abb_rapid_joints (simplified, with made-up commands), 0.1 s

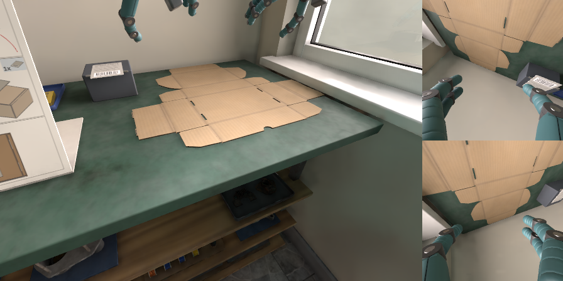R joints 49 70 -22 77 83 -63 -73, 627 -434 974, 58 25 -77, 5 94 34, 105, tips 0 -62 146, 12 60 147, -12 60 147. L joints 84 11 -52 74 29 -71 -11, 624 -155 996, 69 -31 -66, 5 92 -39, 106, tips 0 62 146, 12 -60 147, -12 -60 147. Torso joints 471. Base. Head -27 38. Camera 185 -39 1034, 70 -36 -62, -45 -89 0
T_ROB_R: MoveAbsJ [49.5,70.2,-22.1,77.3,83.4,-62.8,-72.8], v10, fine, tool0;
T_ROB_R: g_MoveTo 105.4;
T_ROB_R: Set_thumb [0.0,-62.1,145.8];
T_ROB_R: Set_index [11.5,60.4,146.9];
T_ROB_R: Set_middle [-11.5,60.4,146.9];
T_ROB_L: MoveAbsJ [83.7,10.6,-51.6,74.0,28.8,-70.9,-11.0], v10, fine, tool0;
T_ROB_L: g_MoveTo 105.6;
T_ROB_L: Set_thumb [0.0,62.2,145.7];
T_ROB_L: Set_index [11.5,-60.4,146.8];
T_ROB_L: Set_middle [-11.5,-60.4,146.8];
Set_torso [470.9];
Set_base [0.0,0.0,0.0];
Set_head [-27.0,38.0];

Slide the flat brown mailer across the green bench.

T_ROB_R: MoveAbsJ [48.4,65.4,-23.1,69.6,82.6,-58.8,-79.6], v400, fine, tool0;
T_ROB_R: g_MoveTo 96.7;
T_ROB_R: Set_thumb [0.0,-56.1,145.8];
T_ROB_R: Set_index [11.5,56.4,147.0];
T_ROB_R: Set_middle [-11.5,56.4,147.0];
T_ROB_L: MoveAbsJ [80.6,6.7,-54.1,63.6,25.4,-61.0,-12.0], v500, fine, tool0;
T_ROB_L: g_MoveTo 97.0;
T_ROB_L: Set_thumb [0.0,56.2,145.7];
T_ROB_L: Set_index [11.5,-56.4,146.8];
T_ROB_L: Set_middle [-11.5,-56.4,146.8];
Set_base [-0.1,0.0,0.0];
